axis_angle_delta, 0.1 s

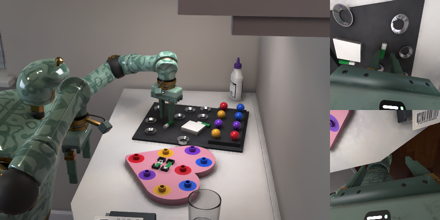R 369 -184 160, 0 0 -100, 0 -100 0, 110. L 540 337 54, -1 1 -100, -89 45 1, 27. Base. Camera 713 -1133 808, -11 89 -44, 99 12 -1

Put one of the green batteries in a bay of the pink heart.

right position: 0.0 0.0 0.0
left position: 0.3 0.0 -0.4; rotation: 0.64 -0.26 0.72 0.7
base: 0.0 0.0 0.0
